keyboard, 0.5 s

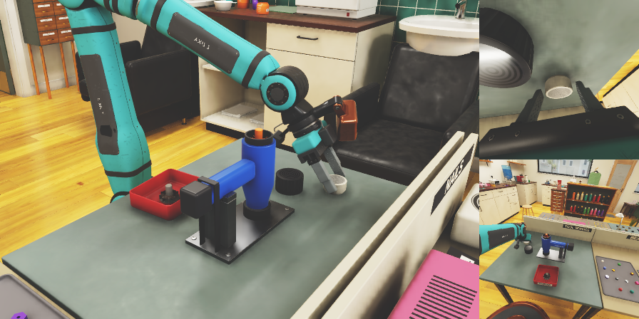R 208 451 863, 50 83 -25, 44 0 90, 64. Camera 477, 0 42 91, 100 -1 0

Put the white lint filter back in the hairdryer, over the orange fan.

> a1 x22
